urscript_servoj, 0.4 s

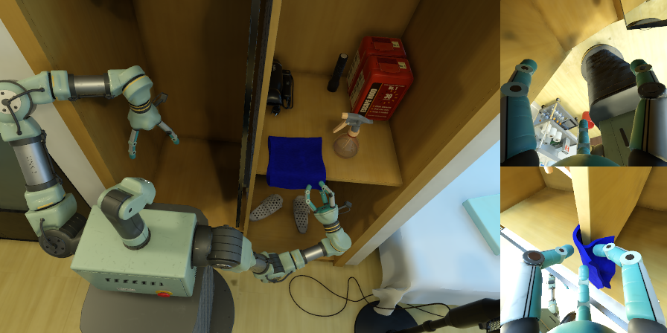R joints 7 22 65 78 -90 111 -94, 373 -532 952, 72 45 53, 26 53 -81, 35, tips 0 -26 146, 22 13 147, -22 13 147. L joints 146 18 -116 103 -68 95 -51, 379 56 1146, 0 0 -100, 0 -100 0, 142, tips 0 82 147, 71 -41 147, -71 -41 147. Torso joints 302. Camera -264 -253 2003, 55 -2 -83, 6 -100 6
servoj([0.1200, 0.3904, 1.1372, 1.3677, -1.5697, 1.9351, -1.6382]) # right
rq_move(192) # right
set_thumb([0.000, -0.026, 0.146]) # right
set_index([0.022, 0.013, 0.147]) # right
set_middle([-0.022, 0.013, 0.147]) # right
servoj([2.5467, 0.3218, -2.0190, 1.8050, -1.1797, 1.6505, -0.8935]) # left
rq_move(0) # left
set_thumb([0.000, 0.082, 0.147]) # left
set_index([0.071, -0.041, 0.147]) # left
set_middle([-0.071, -0.041, 0.147]) # left
set_torso([0.302])

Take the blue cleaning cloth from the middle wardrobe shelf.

rq_move(215) # right
set_thumb([0.000, -0.020, 0.147]) # right
set_index([0.015, 0.009, 0.147]) # right
set_middle([-0.015, 0.009, 0.147]) # right
